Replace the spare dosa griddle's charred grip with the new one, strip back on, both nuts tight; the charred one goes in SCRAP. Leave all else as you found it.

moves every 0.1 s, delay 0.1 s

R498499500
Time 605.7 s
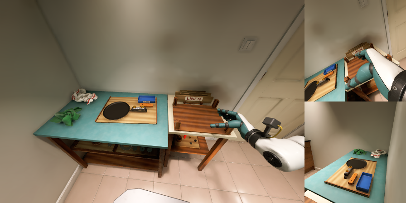C539 R577595331433543561565494575096t515488623i521606624m504606625r487607622l472604602e621582210 E512537

R498495500
R498488500e500490498
R498478500e499485498
R499472500e497481498
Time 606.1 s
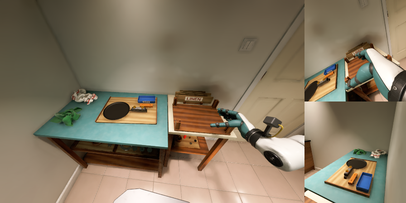C539 R577594331433543561565495575096t515488623i521606624m504606625r487607622l472604602e621582210 E512537

R498473500e497481498
R498478500e497484498
R498486500e495490497
R499494501
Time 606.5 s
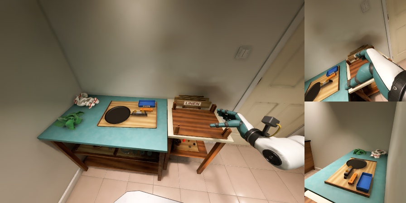C538 R578594334433543561565494575096t515488623i521606624m504606625r487607622l472604602e620586212 E512537

hold
hold
hold
hold
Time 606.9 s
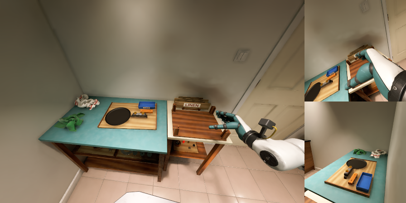C538 R578596334433543561565495575096t515488623i521606624m504606625r487607622l472604602e619588213 E512537

hold
B502504506
B507512517
B513523531
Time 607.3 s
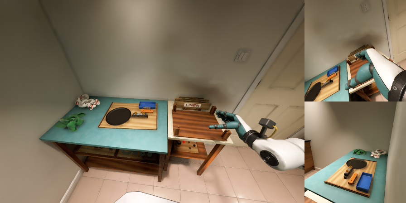C538 R577596335433542561565494575096t515488623i521606624m504606625r487607622l472604602e618588214 E512537

B518533545
B522541557
B525548566
B527553573
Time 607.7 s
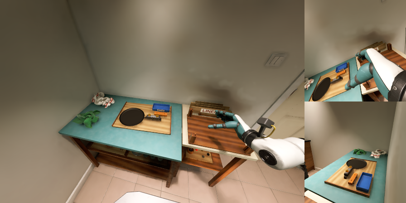C538 R577596335433543561565494575096t515488623i521606624m504606625r487607622l472604602e617590213 E512537

B528556577
B529557579
B529557579
B528555576
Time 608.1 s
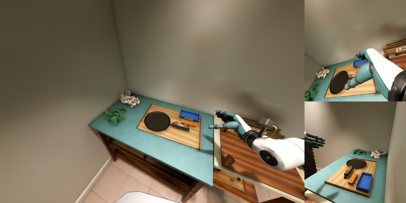C538 R577596334433543561565495576096t515488623i521606624m504606625r487607622l472604602e618589213 E512537

B525550568
B523544561
B519536550
B514526538
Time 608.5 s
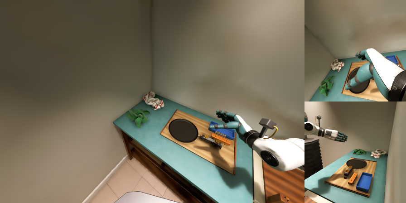C538 R578596334433543561565494576096t515488623i521606624m504606625r487607622l472604602e621587207 E512537

B509517524
B504507511
hold
hold
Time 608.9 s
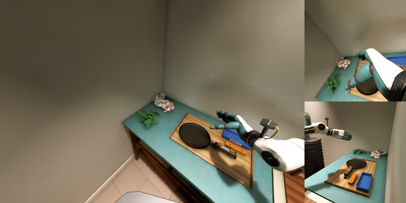C538 R579596334433543561565494575096t515488623i521606624m504606625r487607622l472604602e620587211 E512537

hold
hold
hold
hold
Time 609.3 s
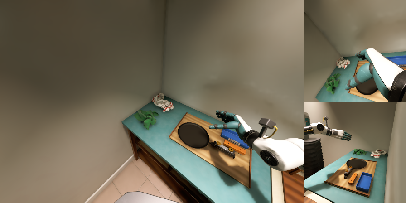C538 R578596334433543561565494575096t515488623i521606624m504606625r487607622l472604602e619588213 E512537

hold
hold
E498500
E482503
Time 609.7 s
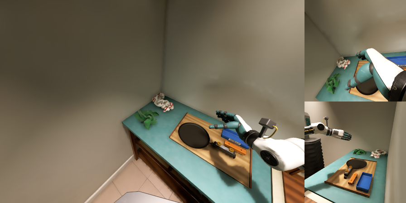C538 R578596334433543561565494575096t515488623i521606624m504606625r487607622l472604602e619588213 E512537

E454509
E418516
E387522
R498498500 E368526
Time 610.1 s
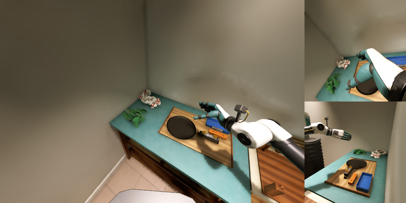C541 R547595352420543541543494590096t515488623i521606624m504606625r487607622l472604602e619587245 E497540

E365526
E379523
E409518
E446511
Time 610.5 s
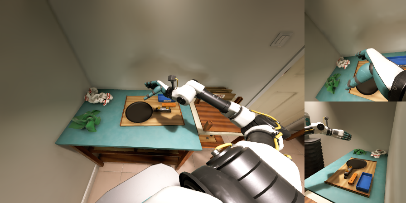C547 R479592360410543496493494600096t515488623i521606624m504606625r487607622l472604602e594585303 E467546

hold
hold
hold
hold
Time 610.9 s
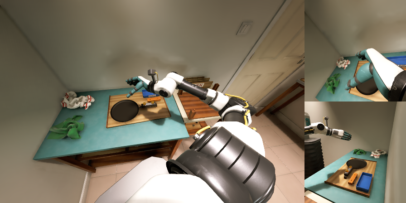C548 R467592358410543488484494599096t515488623i521606624m504606625r487607622l472604602e587584312 E462547

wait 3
Rr500497501
Ri501500500m501500500r500476499l501488505
Ri502500500m502500500r501442481l504457504
Rr502440455l507437481
Ri502500500r503461449l506449456
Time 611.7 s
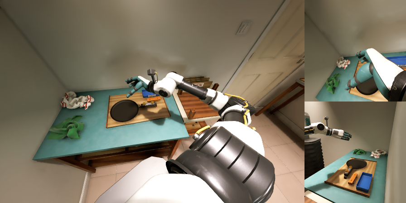C548 R467592358410543488484494599096t515488623i522605624m505606625r487563614l474575609e587584312 E462547

Rr502489464l503477458
Rl500498475
Rl500501494
Rr500500498l501500498
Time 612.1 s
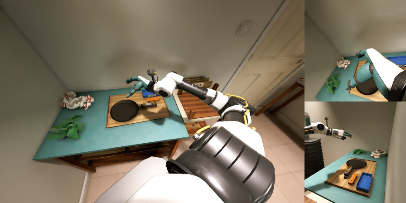C548 R467592358410543488484494599096t515488623i524605624m506606625r490540568l478538564e587584312 E462547

R498498498499500501500l501500498
R497497497496500503500
R496495495493501506500
R495493493489501509500
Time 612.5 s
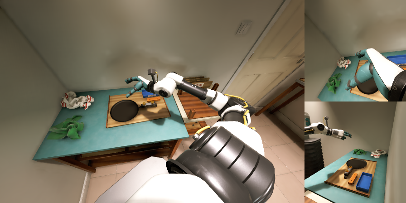C548 R467591357409539486485498599096t515488623i524605624m506606625r490540566l479538561e587585311 E462547

R495491490485501512500l500501499
R494489490481501515500
R494487490477502518500
R495484490473502521500
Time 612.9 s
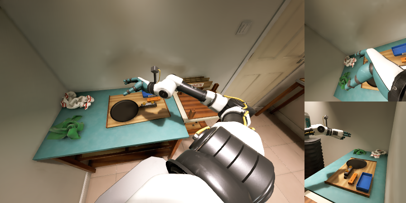C548 R465587354404521482485515598096t515488623i524605624m506606625r490540566l479539560e587586311 E462547

R497482490470503522500
R498481492467503524500
R500481495463503526500
R502481499460503528500
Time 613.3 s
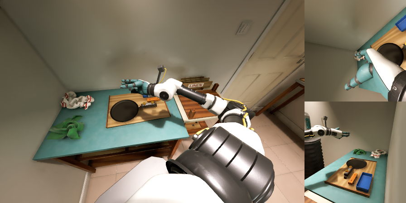C548 R464580352402484485479547586096t515488623i524605624m506606625r490540566l479539560e587588309 E462547

R506481503457504530500
R508483506455504531500
R511486510452504532500
R514491513450504533500
